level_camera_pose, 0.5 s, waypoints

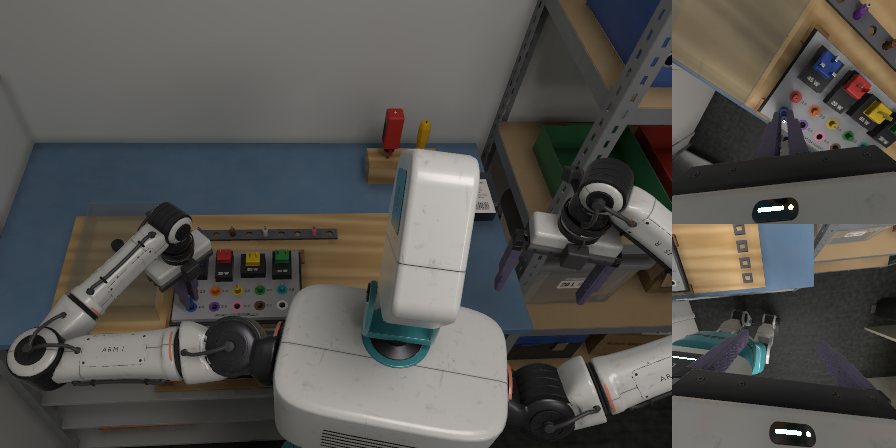R 403 817 533, 0 100 0, 99 0 -16, 128. L -246 1097 660, 0 100 0, 66 0 75, 11. Base. Camera 2030, 5 78 62, 100 -7 0
R601704383500600500599500484128 L438774415500600500566500575011 B500500500

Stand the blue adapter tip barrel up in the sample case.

L438776415500600500565500576000
